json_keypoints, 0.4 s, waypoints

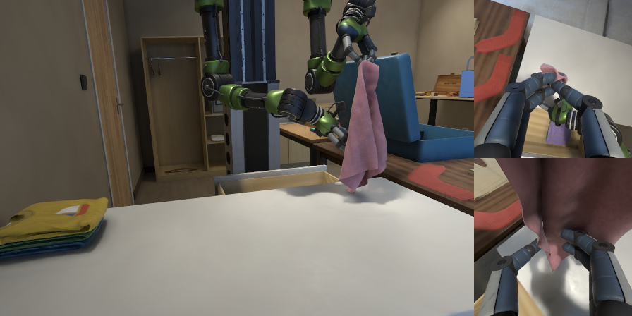R 493 101 947, 60 51 -61, 64 -77 0, 26, tips 0 -22 145, 12 20 146, -12 22 146. L 505 103 1191, 55 -5 -83, 2 -100 8, 0, tips 0 6 144, 12 -5 146, -12 -2 147. Base. Camera 1226 -517 1149, -92 30 -24, 32 95 -4
{"right": {"points": [420.4, 40.5, 1021.2, 478.1, 119.1, 947.5, 507.9, 83.6, 947.5], "thumb": [0.0, -22.3, 145.1], "index": [11.5, 20.4, 146.4], "middle": [-11.5, 22.1, 146.2]}, "left": {"points": [438.2, 109.8, 1291.2, 504.9, 93.5, 1192.2, 504.4, 113.5, 1190.6], "thumb": [0.0, 5.6, 144.3], "index": [11.5, -5.0, 145.7], "middle": [-11.5, -2.2, 146.8]}, "base": [0.0, 0.0, 0.000]}

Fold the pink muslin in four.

{"right": {"points": [422.0, 41.6, 1020.6, 483.7, 115.3, 946.9, 505.3, 89.5, 946.9], "thumb": [0.0, -15.8, 145.1], "index": [11.5, 12.5, 146.5], "middle": [-11.5, 15.8, 146.2]}, "left": {"points": [438.3, 109.8, 1291.2, 505.0, 93.6, 1192.2, 504.5, 113.5, 1190.7], "thumb": [0.0, -16.8, 131.1], "index": [11.5, 12.6, 136.4], "middle": [-11.5, 17.1, 135.8]}, "base": [-0.1, -0.1, 0.000]}
